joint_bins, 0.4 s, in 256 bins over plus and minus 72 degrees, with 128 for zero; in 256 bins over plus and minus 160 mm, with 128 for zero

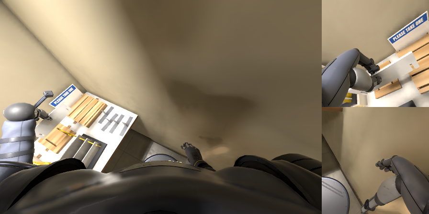R joints -57 12 -15 132 -12 -40 21, 174 -142 899, -6 11 -99, 100 8 -5, 96, tips 15 -12 123, 21 106 124, 4 106 125, -13 107 122, -28 104 102. L joints -19 40 32 115 11 -86 54, 361 596 1059, 4 8 -100, -41 -91 -9, 0, tips 15 -38 124, 23 -52 125, 7 -52 125, -10 -42 56, -22 -42 51. Torso joints 890. Base. Camera 117 -1 1584, 50 -1 -87, -2 -100 0

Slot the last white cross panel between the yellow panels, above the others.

128 128 128 128 128 128 128 255 128 128 128 128 128 128 128 128 128 128 128 128 128 128 128 108 118 155 156 139 115 121 0 128 128 128 128 128 128 128 128 128 128 128 128 128 128 128 128 128 128 128
